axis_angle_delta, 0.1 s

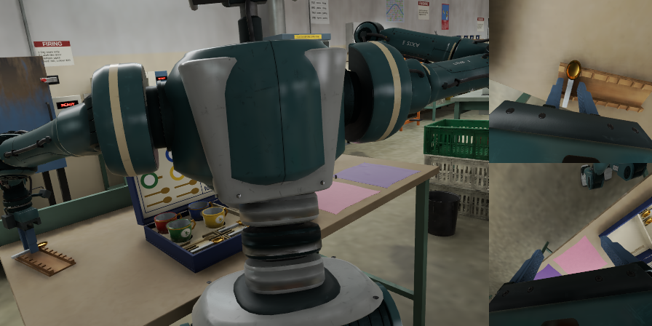R 305 -371 308, 0 0 -100, 0 100 0, 110. L 494 593 28, 1 -1 -100, -74 -68 0, 28. Base. Camera -557 139 449, 95 -18 -24, -20 -97 -10

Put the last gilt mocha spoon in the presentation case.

left position: 0.0 0.0 0.0; rotation: -0.01 -0.01 1.00 0.5; gripper: 2.0
base: 0.0 0.0 0.0
